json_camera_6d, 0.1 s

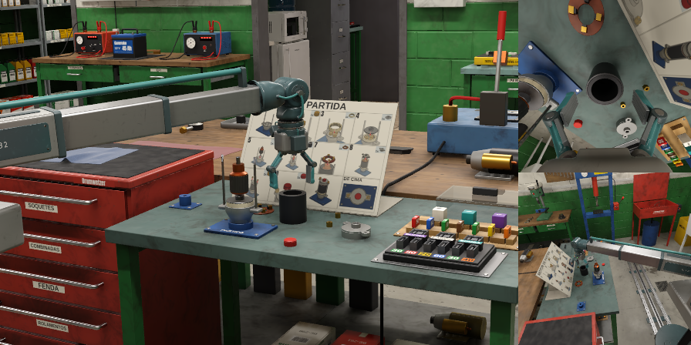R 81 29 2121, 3 97 22, 90 -12 42, 88. Base. Camera 1480, -3 -97 -22
{"arm": {"position": [0.081, 0.029, 2.121], "rotation": [-0.435, -0.185, 0.882, 0.900, -0.125, 0.418], "gripper": 0.088}, "base": [0.000, 0.000, 0.000]}

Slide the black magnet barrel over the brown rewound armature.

{"arm": {"position": [0.081, 0.035, 2.122], "rotation": [-0.434, -0.185, 0.882, 0.900, -0.125, 0.417], "gripper": 0.088}, "base": [0.000, 0.000, 0.000]}
